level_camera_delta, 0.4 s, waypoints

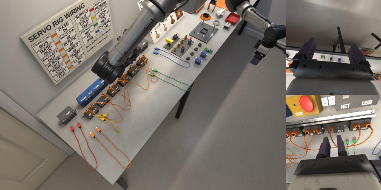R -71 850 756, -4 100 0, 58 3 82, 22. L 662 816 746, 0 100 0, -62 0 -79, 94. Base. Camera 1760, 0 86 51, 100 0 0

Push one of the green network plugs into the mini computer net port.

R552486493519497528522 L500500500 B500500500
